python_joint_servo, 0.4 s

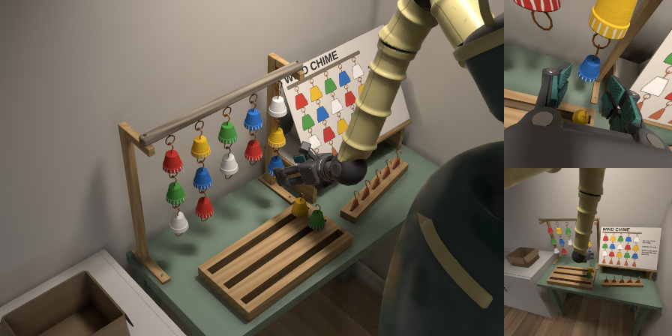R joints 113 13 12 114 -4 53 -20, 785 -175 187, 81 12 -57, 15 -99 0, 63. Torso joints 826. Camera -308 685 1403, 63 -42 -66, -55 -83 1
arm.servo_j([1.977, 0.234, 0.214, 1.996, -0.066, 0.922, -0.357])
arm.gripper.move(0.063)
torso.move(0.826)

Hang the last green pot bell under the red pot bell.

arm.servo_j([1.944, 0.292, 0.171, 2.160, -0.142, 1.107, -0.362])
